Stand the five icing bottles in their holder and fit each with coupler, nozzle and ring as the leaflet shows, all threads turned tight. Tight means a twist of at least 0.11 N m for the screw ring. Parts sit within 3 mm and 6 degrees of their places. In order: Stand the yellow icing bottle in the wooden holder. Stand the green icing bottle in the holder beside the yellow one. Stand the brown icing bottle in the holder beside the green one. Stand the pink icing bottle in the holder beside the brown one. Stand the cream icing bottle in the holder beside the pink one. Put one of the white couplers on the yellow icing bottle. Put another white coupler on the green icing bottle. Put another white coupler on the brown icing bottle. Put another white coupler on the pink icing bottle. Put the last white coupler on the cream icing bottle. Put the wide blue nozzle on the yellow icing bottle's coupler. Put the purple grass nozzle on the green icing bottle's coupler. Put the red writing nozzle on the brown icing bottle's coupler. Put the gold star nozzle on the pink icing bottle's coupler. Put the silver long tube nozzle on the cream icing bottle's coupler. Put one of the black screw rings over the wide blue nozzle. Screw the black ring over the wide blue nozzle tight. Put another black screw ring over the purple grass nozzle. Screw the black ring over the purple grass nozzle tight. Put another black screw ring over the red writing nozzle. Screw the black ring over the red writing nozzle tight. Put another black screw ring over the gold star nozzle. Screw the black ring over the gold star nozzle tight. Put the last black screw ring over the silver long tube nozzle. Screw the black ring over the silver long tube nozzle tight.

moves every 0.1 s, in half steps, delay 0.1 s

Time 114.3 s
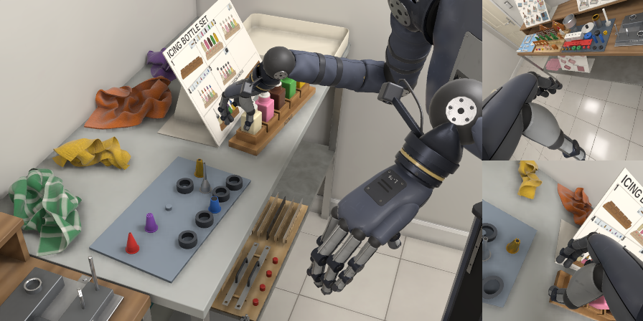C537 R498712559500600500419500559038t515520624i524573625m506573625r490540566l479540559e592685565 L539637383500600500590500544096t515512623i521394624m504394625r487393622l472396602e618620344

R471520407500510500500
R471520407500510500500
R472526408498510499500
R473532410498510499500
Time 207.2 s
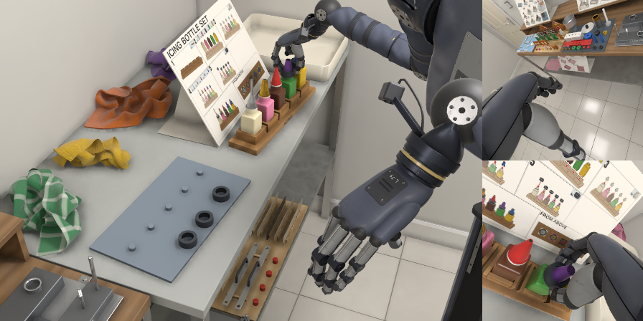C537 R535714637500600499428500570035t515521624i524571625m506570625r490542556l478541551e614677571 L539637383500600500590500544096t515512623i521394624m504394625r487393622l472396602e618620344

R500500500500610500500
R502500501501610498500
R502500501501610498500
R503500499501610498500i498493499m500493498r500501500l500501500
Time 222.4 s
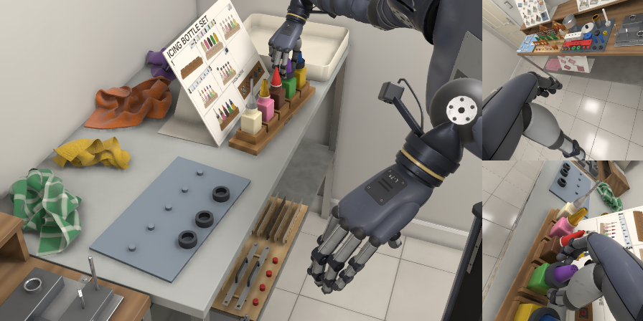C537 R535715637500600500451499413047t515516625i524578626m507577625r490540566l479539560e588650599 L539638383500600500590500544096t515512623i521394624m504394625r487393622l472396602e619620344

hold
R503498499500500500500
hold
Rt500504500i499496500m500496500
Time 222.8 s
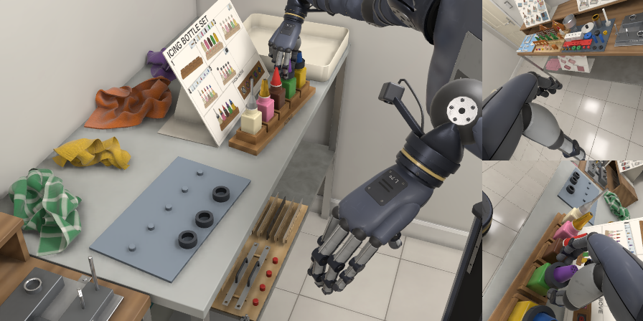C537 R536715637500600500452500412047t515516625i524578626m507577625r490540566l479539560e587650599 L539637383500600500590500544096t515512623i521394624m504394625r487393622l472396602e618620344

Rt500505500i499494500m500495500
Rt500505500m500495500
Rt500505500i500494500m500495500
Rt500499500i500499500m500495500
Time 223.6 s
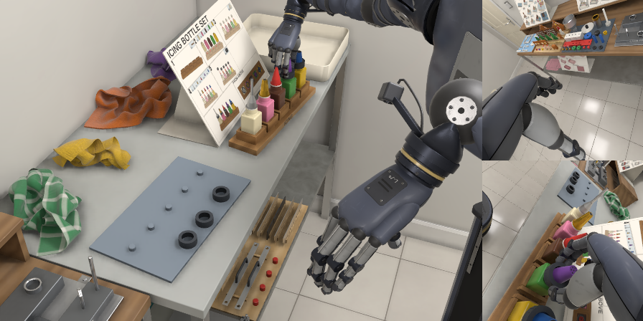C537 R535715637500600500452500412036t515521624i524571625m507572625r490540565l479539558e587650599 L539638383500600500590500544096t515512623i521394624m504394625r487393622l472396602e618620344

R500500500500538500500i499490498m499491497r500500497l501500497
R500500500500578500500t501519496r500500497
R503500499502600501500t502521495i499489498m499490497l500500498
R504500500502604501500m500490497r500500497l500500498
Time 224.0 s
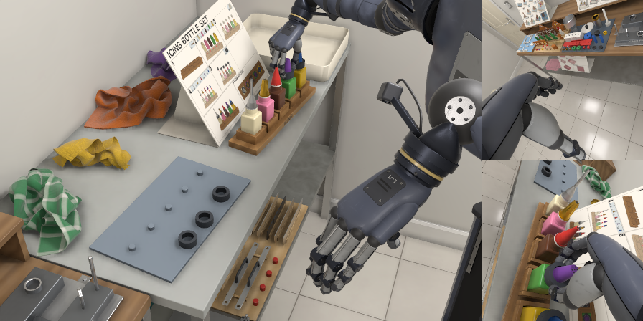C537 R535715637500600500417500444035t515522624i524571625m506571625r490540561l479539555e601657594 L539637383500600500590500544096t515512623i521394624m504394625r487393622l472396602e618620344

R502500501500604500500l500500498
R501502503500604500500r500500497l500501498
R501502503502602501500
R502500501502600501500
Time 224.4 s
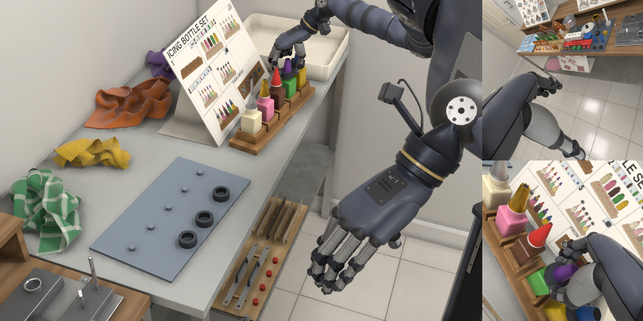C537 R535715637500600500402500518035t515522624i524571625m506571625r491540558l479540553e617665582 L539638382500600500590500544096t515512623i521394624m504394625r487393622l472396602e618620344

R502502501499600502500r499501499l500501499e508548446
R502502501499602502500
R502502501500604500500
R502502501501604498500i498488497r500501499l500501499
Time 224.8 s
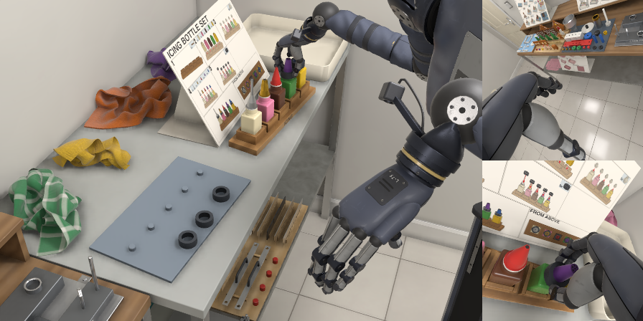C537 R536715637499600500441500580035t515522624i524571625m506571625r490541557l478541552e614677570 L539637383500600500590500544096t515512623i521394624m504394625r487393622l472396602e618620344

R502502501499604497500
R502502501499604497500
R502502501499596497500r500502499
R503502499499582497500
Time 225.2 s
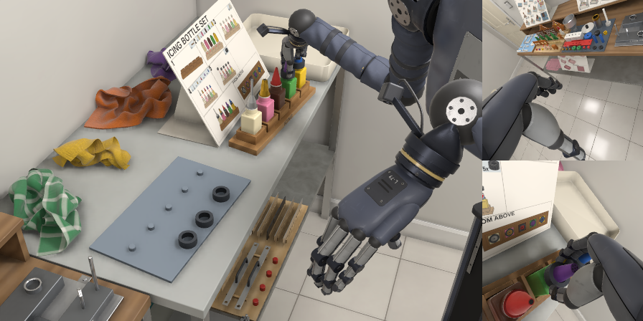C537 R536715637499600500511500599034t514522624i524571625m506571625r490542556l478542551e594686563 L539638382500600500590500544096t515512623i521394624m504394625r487393622l472396602e618620344

R503500499499568497500
R504500500501554498500t506521495i498489498
R504500500501532498500
R504500500498512499500
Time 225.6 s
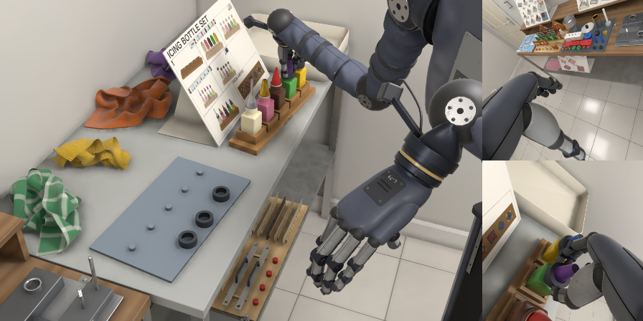C537 R536715637500600501548500587034t511522624i524570625m507571625r490543556l478542551e582686562 L539638383500600500590500544096t515512623i521394624m504394625r487393622l472396602e619620344

Rt510521495
hold
Rt509519496i498491498m499491497
R503500499t504508499i499496499m500496499
R503498499t500499500i500501500m500501500
R501496498t500498500i500502500m500502500
R501496498500498500500t500497500i500503500m500503500
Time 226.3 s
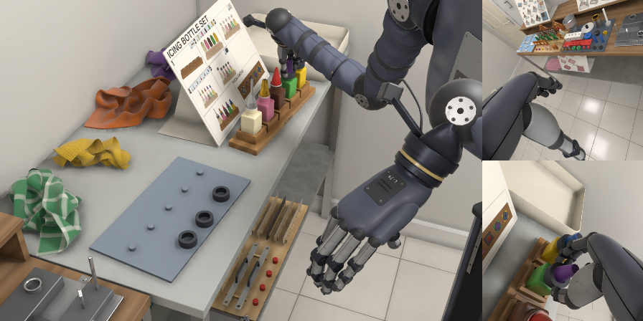C537 R536715637500600500549500587037t511520624i525571625m507572625r490543556l478542551e581686562 L539638383500600500590500544096t515512623i521394624m504394625r487393622l472396602e618620344

R501496498500468500500t500497500i499504500m500504500
R500496500500430500500t502495500i499506500m500504500r500499504l501498502e577500505
R500496500500410500500t503497500l501498503
R502494501500406500500i499502500r500498507l500498505
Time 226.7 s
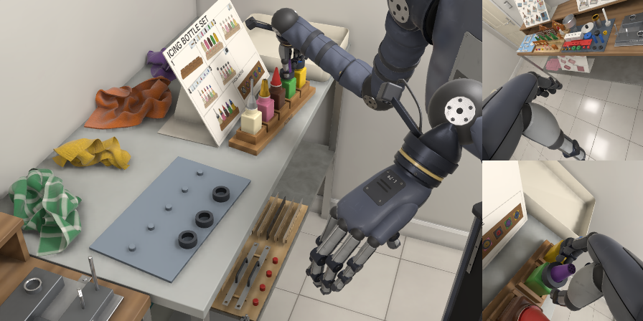C537 R536714637500600500518500598046t512516624i524577626m507577625r490542558l479541552e594686563 L539638383500600500590500544096t515512623i521394624m504394625r487393622l472396602e618620344

R502494501499404502500t502500500
R500496500499404502500r500501503e594458535
R500496500501404503500r500500502l500500502
R499496502501404503500r500500502
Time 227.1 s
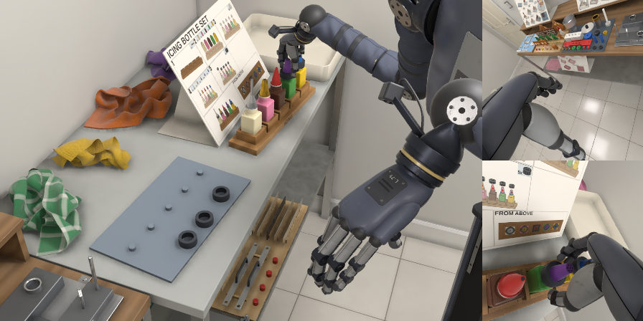C537 R536713637501600500450501586047t514515624i524578625m507577625r490541563l478539556e613678570 L539638383500600500590500544096t515512623i521394624m504394625r487393622l472396602e618620344

R499494502499404502500r500499503l501500502
R499494502499404502500r500499501e522438556
R499496502499404502500r500499501l501500502
R496496502499404502500
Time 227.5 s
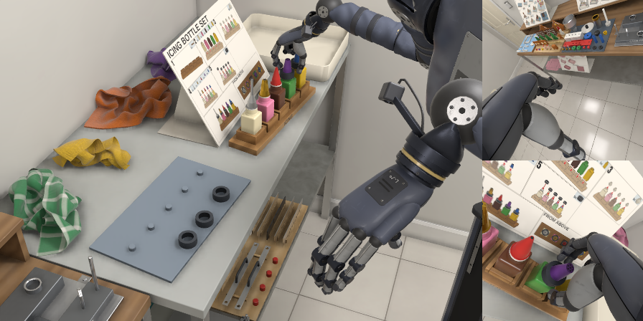C537 R536713637501600500405501532047t514515624i524578625m507577625r490540566l479539558e619664582 L539637383500600500590500544096t515512623i521394624m504394625r487393622l472396602e619620344

R497494501499404502500
R497494501499408502500
R499496502501436503500
hold
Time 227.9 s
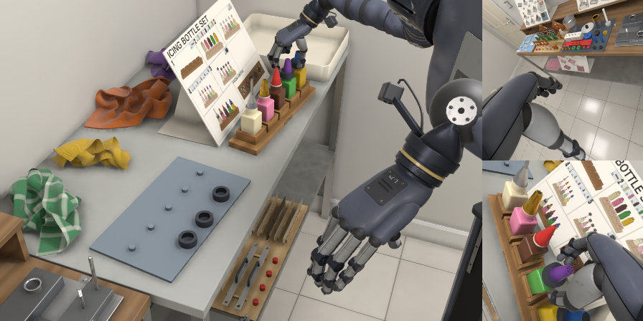C537 R536712637500600500406500466047t514515624i524578625m507577625r490540566l479539560e609657592 L539638383500600500590500544096t515512623i521394624m504394625r487393622l472396602e619620344

R501498498500496500500
hold
hold
hold
